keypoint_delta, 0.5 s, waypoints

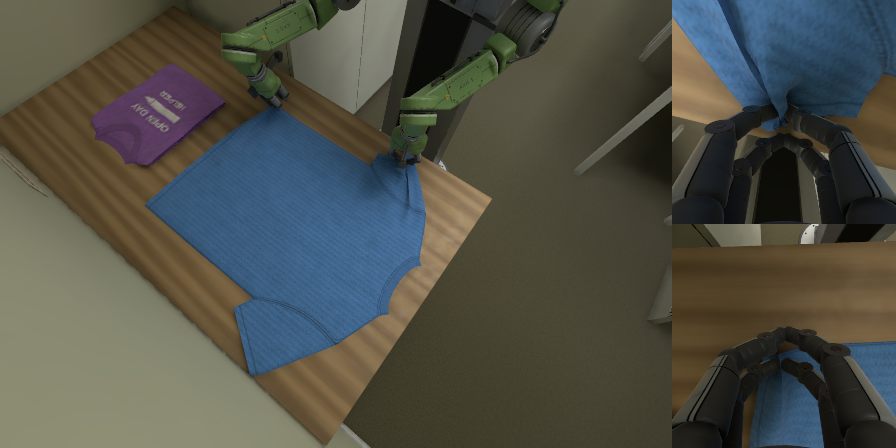R -170 805 787, 22 94 27, 78 -1 -62, 0, tips 18 -3 147, 18 6 148, -18 4 145, -18 -12 145. L 210 826 601, 7 97 24, -95 0 31, 0, tips 18 3 146, 18 -12 146, -18 -4 148, -18 5 147. Base. Camera 1576, 1 91 41, 100 -1 0

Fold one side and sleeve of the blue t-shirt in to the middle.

R500500500t500531478i500454463m500461470r500540473 L499485498505499502504498501t500475484i500535479m500537473r500463474 B499500500
